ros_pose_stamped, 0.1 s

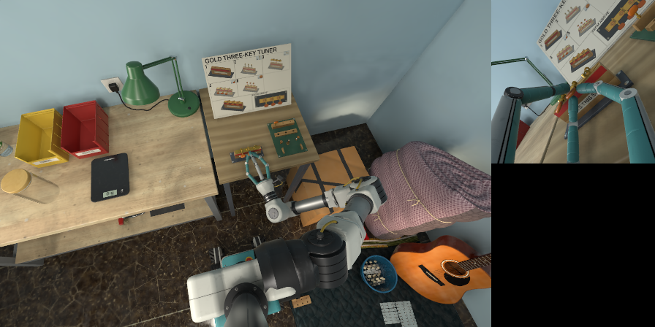R 514 -164 54, 99 15 4, 7 -15 -99, 11, tips 0 -12 199, 10 7 199, -10 6 199. Base. Camera 39 -24 1052, 40 -10 -91, -24 -97 0
pose: {position: {x: 0.5140, y: -0.1642, z: 0.0542}, orientation: {x: -0.557, y: 0.410, z: -0.514, w: 0.508}}
gripper: {position: 0.0114}
thumb: {thumb_x: 0.0000, thumb_y: -0.0120, thumb_z: 0.1992}
index: {index_x: 0.0102, index_y: 0.0066, index_z: 0.1990}
middle: {middle_x: -0.0104, middle_y: 0.0063, middle_z: 0.1989}
base: {forward: 0.0000, left: 0.0000, turn_left: 0.000}

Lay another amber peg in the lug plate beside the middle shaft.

pose: {position: {x: 0.5140, y: -0.1641, z: 0.0542}, orientation: {x: -0.557, y: 0.409, z: -0.513, w: 0.509}}
gripper: {position: 0.0170}
thumb: {thumb_x: 0.0000, thumb_y: -0.0160, thumb_z: 0.1992}
index: {index_x: 0.0132, index_y: 0.0076, index_z: 0.1990}
middle: {middle_x: -0.0134, middle_y: 0.0073, middle_z: 0.1989}
